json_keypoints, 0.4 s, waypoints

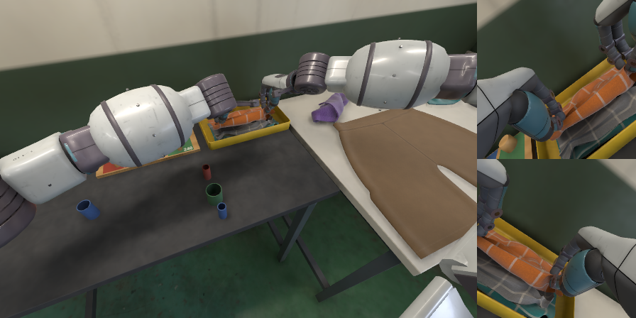R 722 -477 76, 20 -3 -98, 97 -13 20, 0, tips 22 52 153, 30 70 152, 5 63 156. L 758 -299 72, 21 -9 -97, -91 34 -23, 0, tips 22 -53 151, 31 -63 154, 6 -60 154. Head -32 49. Camera 219 -41 530, 56 -35 -75, -52 -85 0
{"right": {"points": [697.9, -473.5, 193.2, 712.3, -475.2, 73.6, 731.7, -477.9, 77.7], "thumb": [22.1, 52.1, 153.0], "index": [29.6, 70.5, 152.5], "middle": [5.1, 63.2, 155.8]}, "left": {"points": [732.2, -287.5, 188.4, 748.4, -295.4, 69.3, 766.7, -302.2, 74.0], "thumb": [21.9, -52.9, 150.6], "index": [31.4, -62.9, 154.0], "middle": [6.3, -60.0, 154.4]}, "head": [-0.550, 0.849]}

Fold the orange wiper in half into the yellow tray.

{"right": {"points": [685.4, -472.2, 177.8, 690.6, -472.0, 57.5, 710.3, -474.0, 60.0], "thumb": [25.1, 81.8, 139.2], "index": [29.1, 57.7, 147.5], "middle": [6.4, 49.8, 148.5]}, "left": {"points": [720.0, -287.1, 174.4, 727.1, -291.7, 54.3, 745.6, -298.6, 57.3], "thumb": [24.7, -72.4, 140.9], "index": [29.2, -45.9, 145.4], "middle": [6.9, -51.3, 148.8]}, "head": [-0.545, 0.849]}
